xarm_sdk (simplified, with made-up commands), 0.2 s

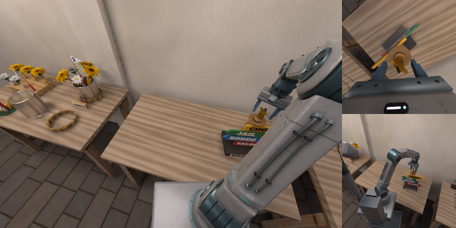R 437 -299 321, 1 -1 -100, 68 73 0, 66. Base. Camera 2 149 804, 66 0 -75, -1 -100 0
arm.set_servo_cartesian([437.2, -298.8, 320.7, -179.9, 0.7, 137.0])
arm.set_gripper_position(513)
base.move(0.0, 0.0, 0.0)

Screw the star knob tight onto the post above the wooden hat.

arm.set_servo_cartesian([437.3, -298.6, 320.7, -179.9, 0.6, 169.5])
